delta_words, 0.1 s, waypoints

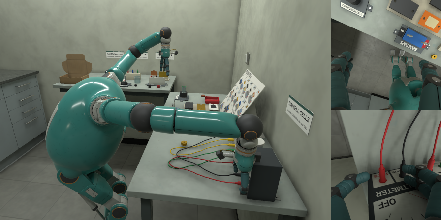R 253 489 605, 10 96 26, 15 -27 95, 59, tips 0 -38 135, 12 36 136, -12 41 136. L 1 293 1432, -1 100 0, 22 0 -98, 126, tips 0 75 145, 12 -74 147, -12 -74 147. Base. Camera 535, 0 37 93, 100 0 0

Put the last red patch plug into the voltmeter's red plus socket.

R left 14 up 36 away 2 tipleft 1 close 1t500500500m500499500 L right 0 tipaway 0 B500500500
